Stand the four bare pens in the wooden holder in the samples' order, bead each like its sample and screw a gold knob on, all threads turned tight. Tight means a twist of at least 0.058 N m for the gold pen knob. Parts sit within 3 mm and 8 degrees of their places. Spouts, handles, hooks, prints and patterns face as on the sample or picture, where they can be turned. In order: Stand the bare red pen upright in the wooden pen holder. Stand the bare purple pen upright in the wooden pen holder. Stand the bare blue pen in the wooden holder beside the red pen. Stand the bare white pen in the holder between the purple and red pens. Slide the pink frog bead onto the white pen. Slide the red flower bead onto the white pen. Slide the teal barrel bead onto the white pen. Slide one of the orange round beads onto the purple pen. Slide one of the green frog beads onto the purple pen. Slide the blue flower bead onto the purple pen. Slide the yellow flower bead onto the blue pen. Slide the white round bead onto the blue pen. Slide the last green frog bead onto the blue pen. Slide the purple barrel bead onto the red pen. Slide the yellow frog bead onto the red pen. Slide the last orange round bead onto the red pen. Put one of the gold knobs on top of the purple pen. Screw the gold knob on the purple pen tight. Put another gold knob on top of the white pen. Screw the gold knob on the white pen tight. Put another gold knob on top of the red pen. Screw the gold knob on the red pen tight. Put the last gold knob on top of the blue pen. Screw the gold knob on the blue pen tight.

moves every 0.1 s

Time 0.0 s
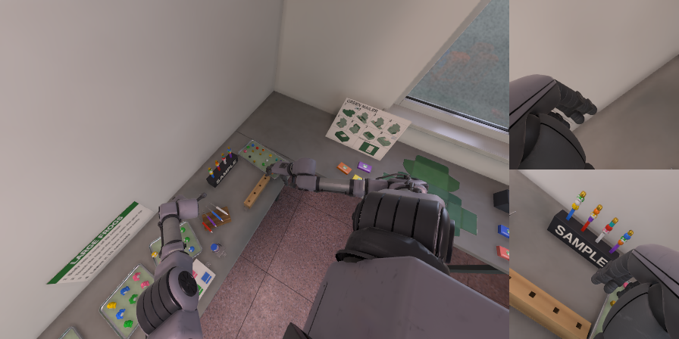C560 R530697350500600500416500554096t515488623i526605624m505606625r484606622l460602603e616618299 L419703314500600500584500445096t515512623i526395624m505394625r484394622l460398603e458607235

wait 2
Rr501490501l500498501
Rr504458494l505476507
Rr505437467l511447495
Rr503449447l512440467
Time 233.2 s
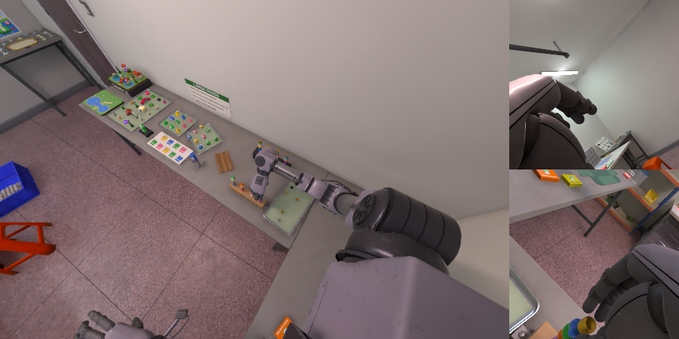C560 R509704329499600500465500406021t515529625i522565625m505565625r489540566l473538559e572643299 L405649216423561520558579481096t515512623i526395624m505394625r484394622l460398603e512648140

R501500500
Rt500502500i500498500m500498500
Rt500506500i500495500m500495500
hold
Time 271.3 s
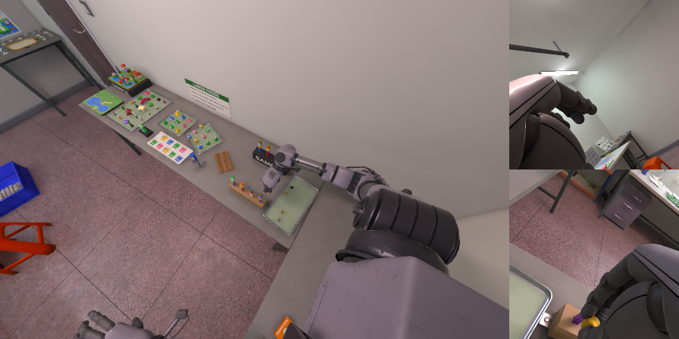C560 R520702336500600500437500423008t514536625i521558625m505560625r488543556l472540551e591632306 L405649216423561520558579481096t515512623i526395624m505394625r484394622l460398603e512648140

R453484501500485500500
R455490501500485500500
R459495501500486500500
R469500500500490500500
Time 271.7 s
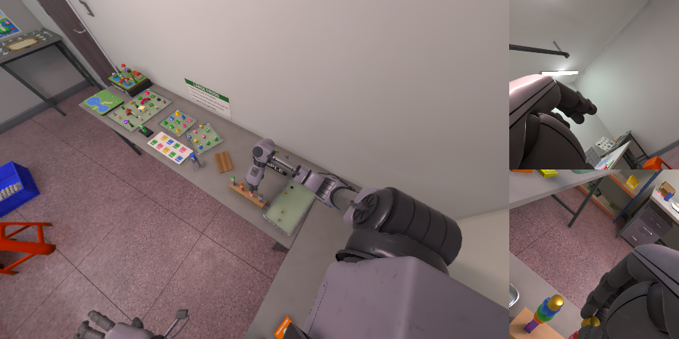C560 R501697337499600500455500411007t515537624i521558625m505560625r488543556l472540551e566641304 L405649216423561520558579481096t515512623i526395624m505394625r484394622l460398603e512648140

R480502500500493499500
R491503500
hold
hold
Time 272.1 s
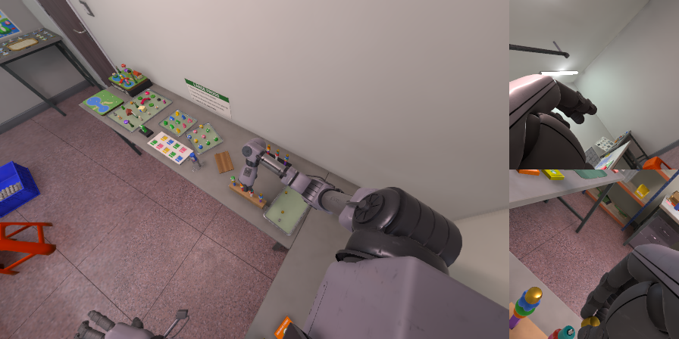C560 R496698337500600500460500408007t515537624i521558625m505560625r488543556l472540551e557642303 L405649216423561520558579481096t515512623i526395624m505394625r484394622l460398603e512648140

hold
R501501500500500501500
R502503500500500502500
R503505500500501502500
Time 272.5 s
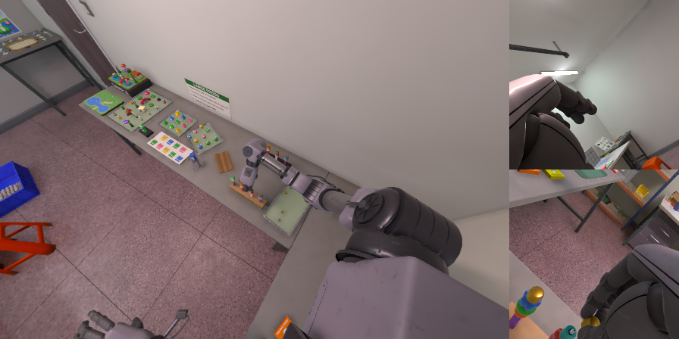C560 R496698337499600500460499408007t515537624i521558625m505560625r488543556l472540551e558642303 L405649216423561520558579481096t515512623i526395624m505394625r484394622l460398603e512648140

R504507500500501502500
R503508499501500502500
R502509500
R501509500
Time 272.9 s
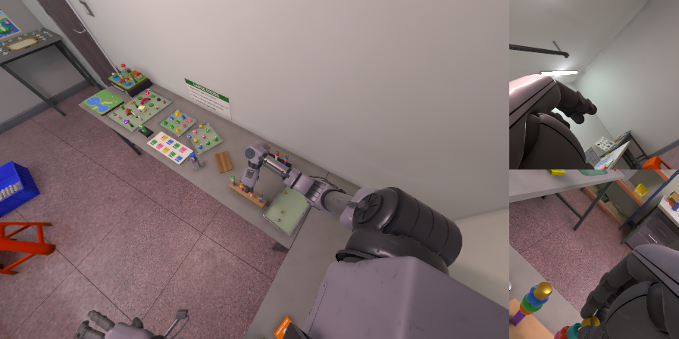C560 R497702336497600501460499408007t515537624i521558625m505560625r488543556l472540551e559643302 L405649216423561520558579481096t515512623i526395624m505394625r484394622l460398603e512648140

R500508500
R500506500
R500504500500502500500
R500501500500508498500
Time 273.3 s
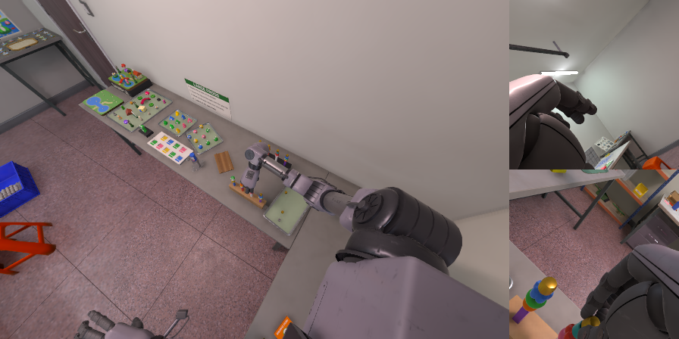C560 R497704337496600501459499409007t515536624i521558625m505559625r488543556l472540551e559643302 L405649216423561520558579481096t515512623i526395624m505394625r484394622l460398603e512648140

R500501499499516497500
R500502499499533498500
R500502499500548499500
R501502498500556499500
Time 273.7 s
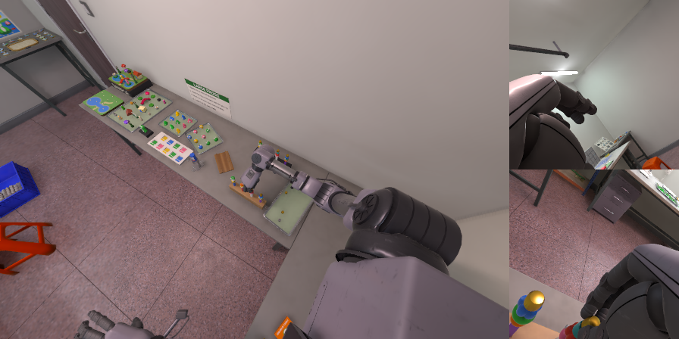C560 R497704337500600501424501435007t515536624i521557625m505559625r488543556l472540551e570643299 L405649216423561520558579481096t515512623i526395624m505394625r484394622l460398603e512648140

R500501498500558500500
R499501499500558501500
R499502498501558501500
R498502499501558501500
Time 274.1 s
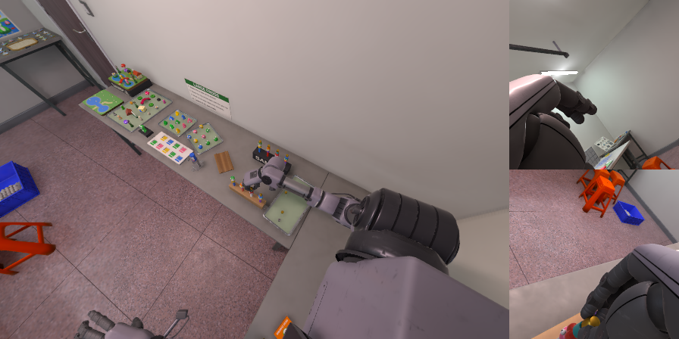C560 R497704336501600500401501511007t515536624i521557625m505559625r488543556l472540551e582646285 L405649216423561520558579481096t515512623i526395624m505394625r484394622l460398603e512648140

R498502499501559501500
R499501499501558500500
R498501499501558499500
R498502499501558499500
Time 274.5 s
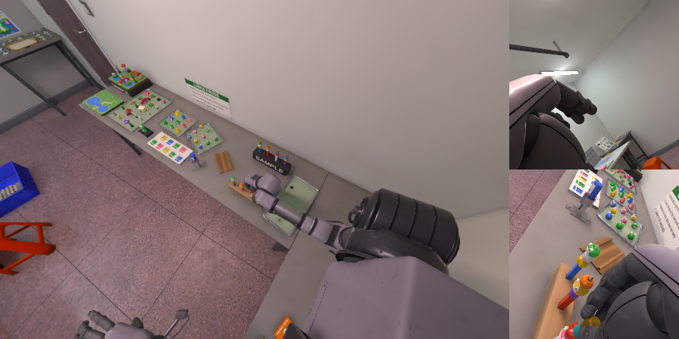C560 R496704336500600500441501581007t515536624i521557625m505559625r488543556l472540551e571653263 L405649216423561520558579481096t515512623i526395624m505394625r484394622l460398603e512648140

R498501500501559499500
R499501501500559499500
R499501501500560499500
R499501501501559499500
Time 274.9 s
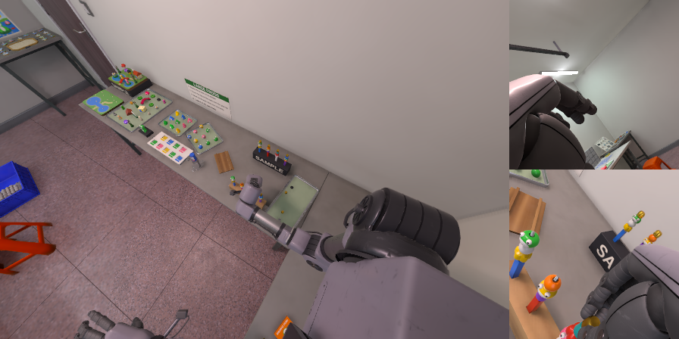C560 R495704337500600499520501598007t515536624i521557625m505559625r488543556l472540551e551654258 L405649216423561520558579481096t515512623i526395624m505394625r484394622l460398603e512648140

R499501501501559499500
R500501501500559499500
R501501501499558499500
R501501501499549499500
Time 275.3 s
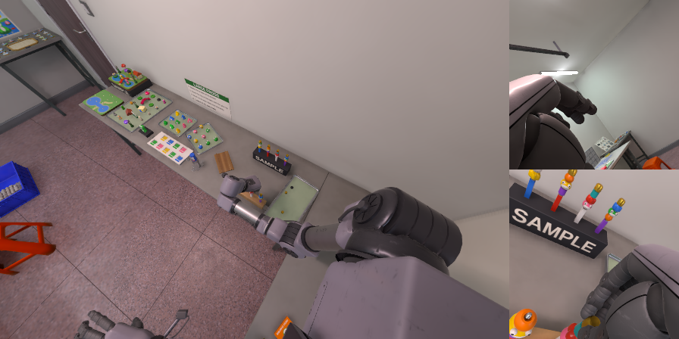C560 R495704337499600500586501551007t515536624i521557625m505559625r488543556l472540551e533651268 L405649216423561520558579481096t515512623i526395624m505394625r484394622l460398603e512648140

R501501500499537499500
R501501499499521499500
hold
R500501499
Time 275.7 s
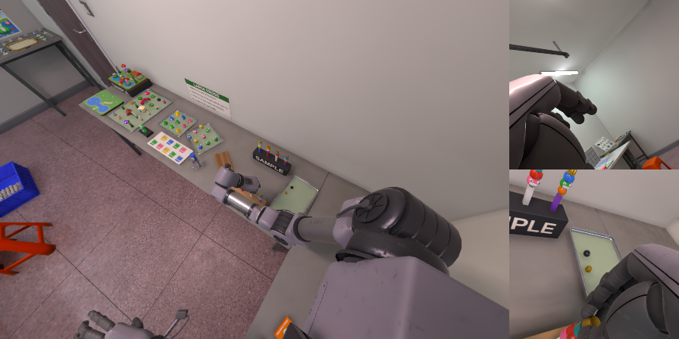C560 R495704337500600500598500519007t515536624i521557625m505559625r488543556l472540551e527648275 L405649216423561520558579481096t515512623i526395624m505394625r484394622l460398603e512648140

hold
Rt501509498i500495499m500496499
Rt500503499i500498499m500498499
Rt500499500i500501500m500501500
hold
Ri500501500m500501500
Rt500499500i500501500m500501500
Rt500497500i500503500m500503500
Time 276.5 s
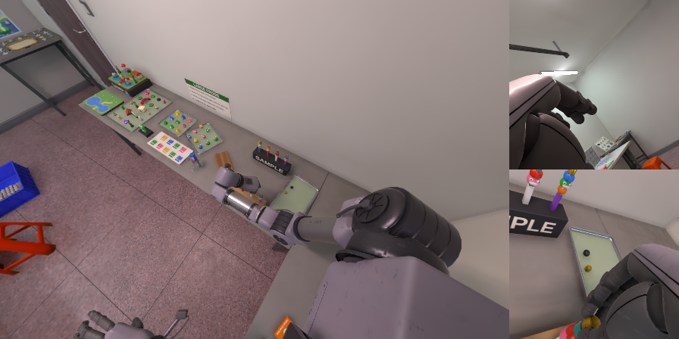C560 R495704337500600499598500520011t514534625i522559625m505561625r488543556l472540551e527648276 L405649216423561520558579481096t515512623i526395624m505394625r484394622l460398603e512648140

Rt500493500i501506500m500506500r500499503l500499502
Rt501495500r500499505l500499504
Rm500502500r500499505l500499504
R500500500500497500500i500501500m500499500r500499505l500499505
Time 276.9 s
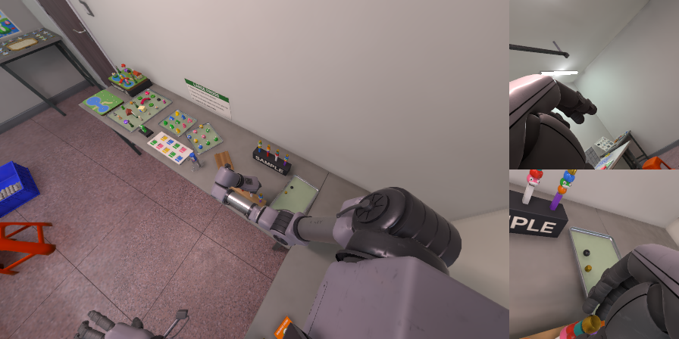C560 R495705337500600499598500520022t515529625i522565625m505566625r488542560l473539555e527648276 L405649216423561520558579481096t515512623i526395624m505394625r484394622l460398603e512648140

R500500500501479500500r500499504
R500500499501459500500r500499504l500499503
R501500497500448500500l500499502
R501499498500445500500
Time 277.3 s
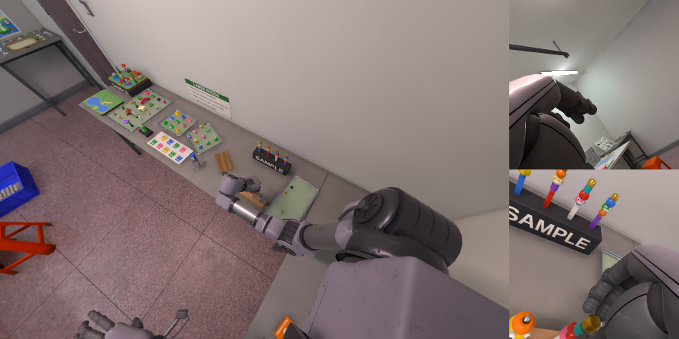C560 R495705337500600499578500562022t515528625i522565625m505565625r489541565l473538559e535651266 L405649216423561520558579481096t515512623i526395624m505394625r484394622l460398603e512648140

R501498499501444500500
R501498499501445501500
R501498500501446501500
R502498501501445501500
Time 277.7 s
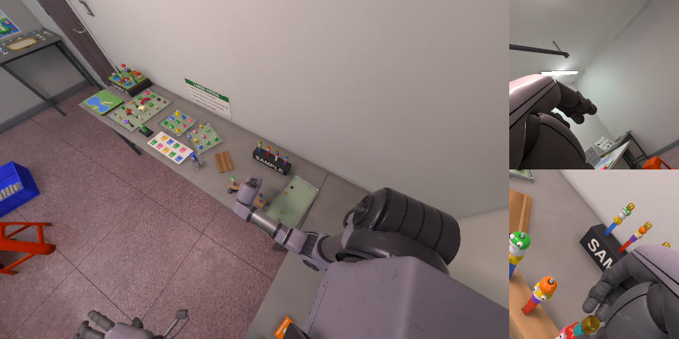C560 R495704337501600500510500600022t515528625i522565625m505565625r489541566l473538559e553654257 L405649216423561520558579481096t515512623i526395624m505394625r484394622l460398603e512648140

R502499500500446501500
R501499500500445501500
R500499501500445501500
R500499500500445501500
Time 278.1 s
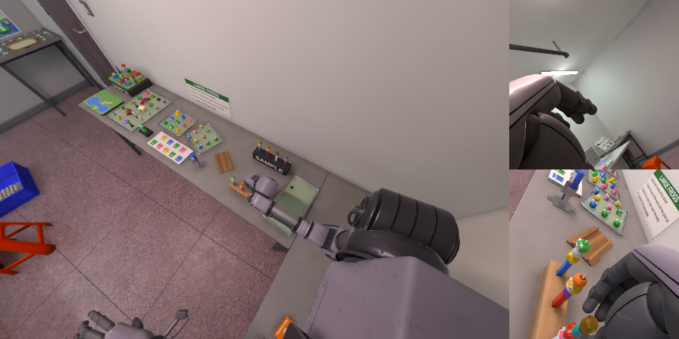C560 R496704337501600500437501578022t515528625i522565625m505565625r489541566l473538559e572652264 L405649216423561520558579481096t515512623i526395624m505394625r484394622l460398603e512648140

R501499500500446501500
R501499500499445501500
R500499501499445501500
R500499502499446501500
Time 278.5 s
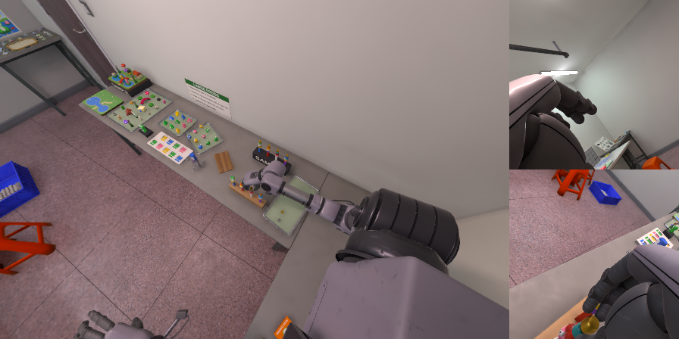C560 R496704337501600501401501510022t515528625i522565625m505565625r489541566l473538559e582646285 L405649216423561520558579481096t515512623i526395624m505394625r484394622l460398603e512648140

R500499501499446501500
R500498501499445500500
R500498501499445500500
R499499501498446500500
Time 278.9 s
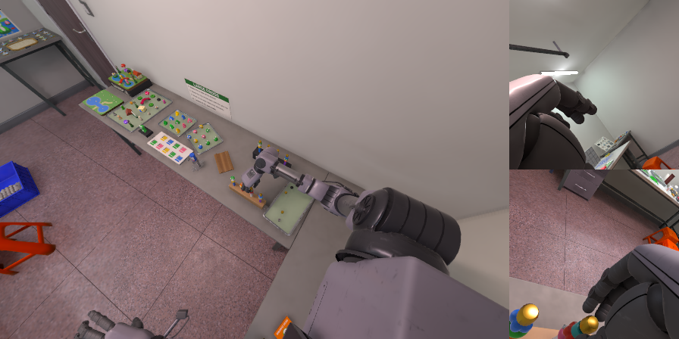C560 R497704337500600502422501438022t515528625i522565625m505565625r489541566l473538559e571643299 L405649216423561520558579481096t515512623i526395624m505394625r484394622l460398603e512648140

R499499500498454500500
R499498500499466500500
R500499500499480500500
hold
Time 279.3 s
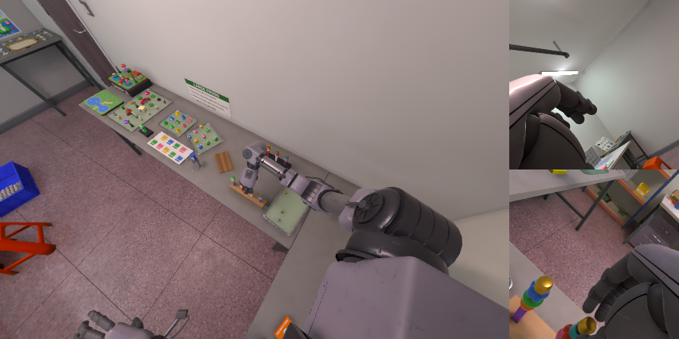C560 R496704337499600500462499408022t515528625i522565625m505565625r489541566l473538559e555643302 L405649216423561520558579481096t515512623i526395624m505394625r484394622l460398603e512648140

hold
R500500500500500499500t500503499i500499500m500499500
Rt500506499i500496500m500496500
Rt500505500
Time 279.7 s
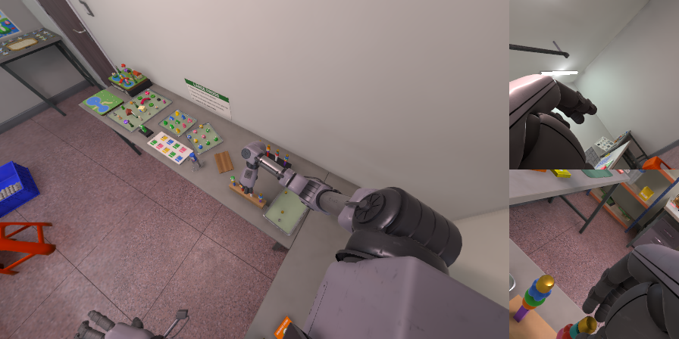C560 R496704337500600500463500407018t515531624i522564625m505564625r489541566l473538559e554643303 L405649216423561520558579481096t515512623i526395624m505394625r484394622l460398603e512648140

Ri500495500m500496500
Rt500503500i500495500m500496500
Rt500504500i500495500m500496500
Rt499500500i500500499m500496500
